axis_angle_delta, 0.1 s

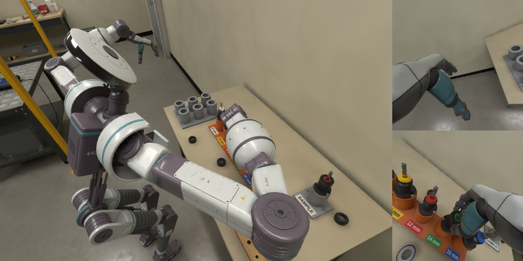R 567 -327 163, 0 1 -100, 98 -20 0, 40, tips 20 25 153, 34 86 155, 9 85 155. L 603 586 331, 0 0 -100, -100 0 0, 119, tips 22 14 152, 30 -130 154, 6 -130 154. Camera -46 -740 916, 44 59 -68, 74 -66 -10

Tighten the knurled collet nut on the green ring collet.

right position: -0.2 0.2 0.0; rotation: -0.04 0.00 -1.00 18.0; gripper: 2.5; thumb: 0.6 3.2 -0.8; index: -0.3 -1.8 -0.4; middle: -0.1 -1.6 -0.6
left position: 0.0 0.1 -0.1; rotation: -0.97 0.21 0.09 0.1
